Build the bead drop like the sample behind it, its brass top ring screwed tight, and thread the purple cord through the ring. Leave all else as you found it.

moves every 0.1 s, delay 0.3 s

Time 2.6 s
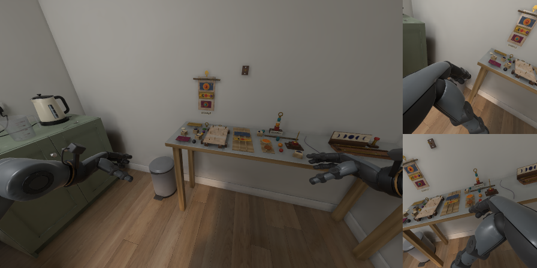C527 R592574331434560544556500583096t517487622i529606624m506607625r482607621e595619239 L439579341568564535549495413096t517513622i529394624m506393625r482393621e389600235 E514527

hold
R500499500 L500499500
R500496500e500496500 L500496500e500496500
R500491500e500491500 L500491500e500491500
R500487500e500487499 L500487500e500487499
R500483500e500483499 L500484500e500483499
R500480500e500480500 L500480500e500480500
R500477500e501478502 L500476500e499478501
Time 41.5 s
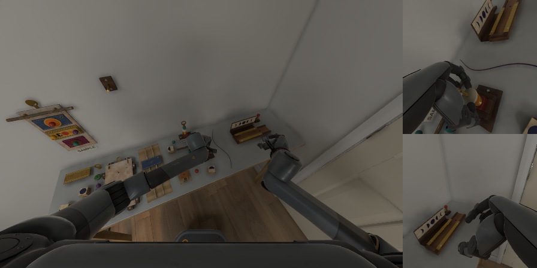C550 R577625341478577560588489547025t517518624i526575625m506544574r487540566e615596225 L507667361500600496471496404015t517475608i526433609m506455564r487458557e434610278 E500550

L499498500500498500500t500503500i500497500
L498487500t501509500i501491500m500501504r500501503
L497475501t501507500i501492501m500500506r500502506
L493464500500500499500m500500506r500502506
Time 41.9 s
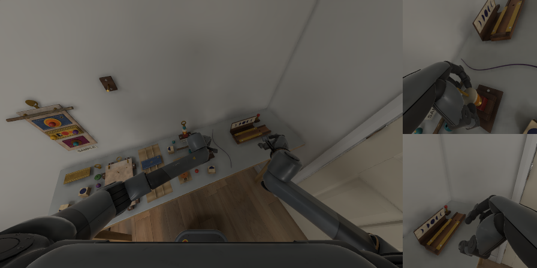C550 R577625341478577560588489547022t517520623i526573625m506544575r487540567e615596225 L508667361500600496474496403018t517478608i526431608m506455564r487458557e435610278 E500550

L488461499500498498500m500500506r500501506
L479470496500492495500m500501505r500500504
R498500500 L471482493500488493500m500501504e478504482
R487503502498499499500 L467487492501486492500e477505477
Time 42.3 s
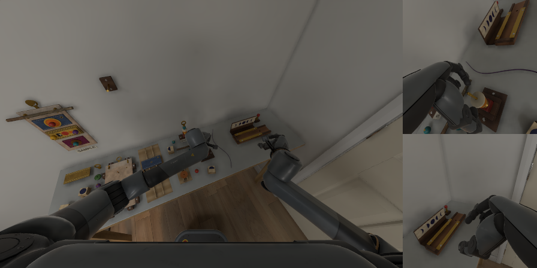C550 R577625341478577560588489547023t517519623i526573625m506544575r487540567e615596225 L506658361501600496475497403029t518485608i527422609m506455569r487460562e432610278 E500550

R474507506496497499500 L466488492502485491500m500500501r500500501e480505474
R462510509494496498500 L467489492501485491500e483506473
R454511511492495497500 L467489492501485492500e484505473
R451510511491495497500 L468489492502485492500
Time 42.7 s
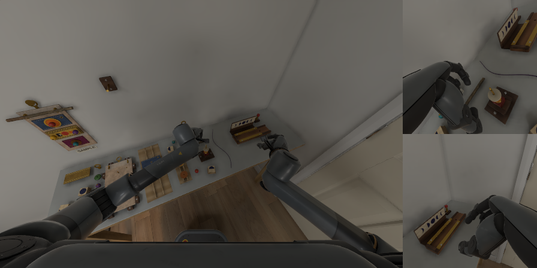C550 R575625341478577559587489547023t517519623i526573625m506544575r487540567e614597227 L496648358511599499490500400029t518485608i527422609m506457574r487460566e423611272 E500550

R449508511491495497500e473518542 L468489492503484492500
R448505511492494497500e470515542 L468489491503484493500
R448503511492494497500e467512541 L468489491504484493500
R449502511491494497500e464509540 L468489491504484493500
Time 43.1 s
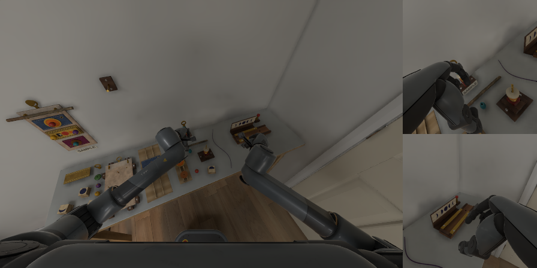C550 R557630345477584549584491554023t517519623i526573625m506544575r487540567e606606242 L482643355523597505513502401029t518485608i527422609m506456575r487460567e416613259 E500550

R448502512491494497500e462505539 L468489490505484493500
R449504512492495497500e460502536 L468489490505484493500
R449506511492495496500e459500533 L469489491505484494500
R450512510492494496500e460498528 L469489491506484494500
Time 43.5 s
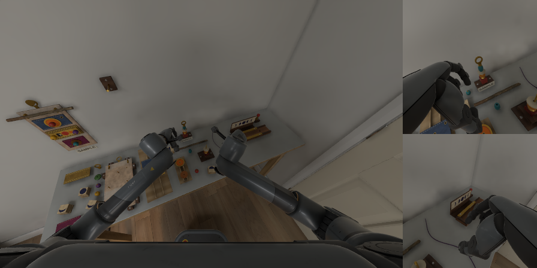C550 R534632350478590537578494562023t517519623i526573625m506544575r487540567e592611260 L469638352531593518537505407029t518485608i527422609m506456575r487460567e413615247 E500550

R452518511493494497500e461496524 L469489490507484494500
R456525510494495497500e463495518 L470489490507484495500
R459531509494496497500e464494514 L470489490507484495500
R464537508494496498500e467494510 L470489491507484495500
